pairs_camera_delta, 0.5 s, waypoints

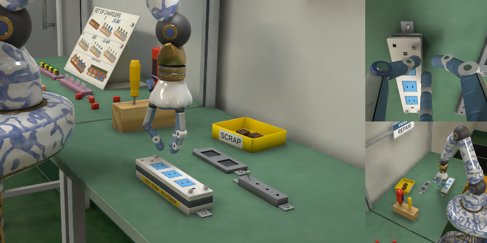R -30 51 1204, -4 96 29, 100 3 4, 20, tips 0 -18 146, 16 9 146, -16 10 146. Base. Camera 467, 3 -96 -28

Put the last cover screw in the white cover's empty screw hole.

position x=+157 y=+21 z=-41 rotation rx=-0.2 ry=+0.6 rz=-0.3 grip=+1 thumb thumb_x=+0 thumb_y=+0 thumb_z=+0 index index_x=+0 index_y=+0 index_z=+0 middle middle_x=+0 middle_y=-1 middle_z=+0
